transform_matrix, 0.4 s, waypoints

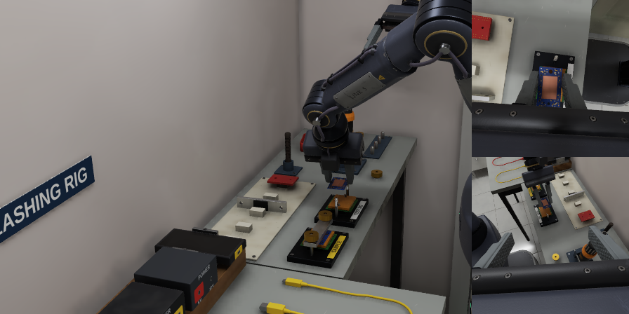R 360 -114 289, 23 78 -59, 96 -27 1, 110. L 412 144 77, 2 -53 -85, -100 -5 1, 34. Camera 69 1428 619, 38 -86 -35, -92 -39 -5
right matrix: 0.149 0.963 0.226 0.360 0.570 -0.270 0.776 -0.114 0.808 0.013 -0.589 0.289; gripper: 0.110
left matrix: 0.049 -0.999 0.017 0.412 -0.849 -0.051 -0.526 0.144 0.526 0.011 -0.850 0.077; gripper: 0.034

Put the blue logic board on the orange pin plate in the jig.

right matrix: 0.148 0.963 0.226 0.360 0.570 -0.270 0.776 -0.114 0.808 0.014 -0.588 0.289
left matrix: -0.006 -1.000 -0.013 0.406 -0.860 0.012 -0.511 0.136 0.511 0.008 -0.860 0.051; gripper: 0.029
